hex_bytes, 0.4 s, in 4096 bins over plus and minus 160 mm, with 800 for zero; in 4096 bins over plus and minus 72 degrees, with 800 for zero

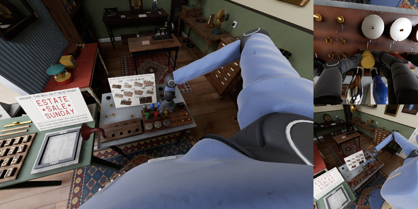R 80 810 485, -3 100 2, -97 -2 -24, 22, tips 0 -20 175, 15 23 177, -15 24 177. Base. Head -20 54. Camera 890, 0 82 58, 100 0 0

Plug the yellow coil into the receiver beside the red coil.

8087FC7F2800800800F038006748C680092B873800944879800800800800800
